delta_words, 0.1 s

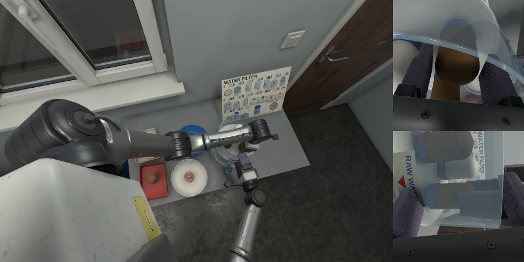R 204 787 159, -24 17 96, -4 -98 17, 94. L 245 789 239, 0 100 0, -16 0 -99, 56. Base. Head 60 69. Camera 1819, 0 93 36, 100 0 0

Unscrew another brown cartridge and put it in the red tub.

R down 5 near 2 tipnear 1 tipright 1 L left 1 cw 29 B500500500 E499500
